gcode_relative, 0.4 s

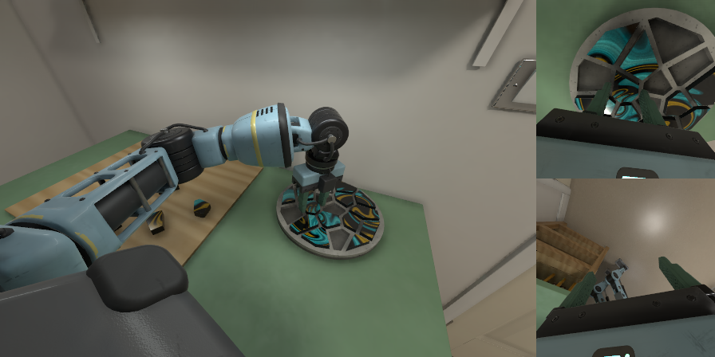R 307 -459 142, 0 0 -100, -50 -87 0, 110. L 573 214 40, 0 0 -100, 89 -45 0, 50. Base. Head 40 38. Camera 205 56 422, 60 51 -61, 64 -77 0

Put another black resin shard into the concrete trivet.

T2 G91 G1 X0.0 Y0.0 Z12.2
